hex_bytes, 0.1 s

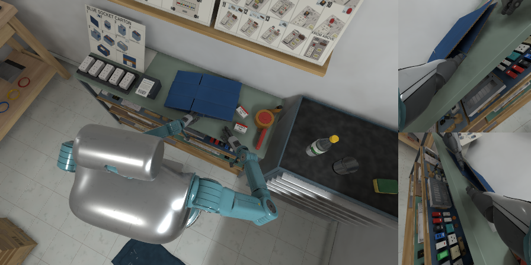R 174 1239 368, -6 98 16, -35 -18 92, 30, tips 55 104 75, 26 143 97, 4 153 102. L -76 1234 489, 1 100 2, -48 2 -88, 30, tips 55 -104 74, 26 -142 98, 4 -155 100. Base. Camera 2072, -1 94 34, 100 1 0

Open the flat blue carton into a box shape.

800800800800800800B14800800800800800800800800800800800800800800800B7080080080080080080080180E7FC800800800
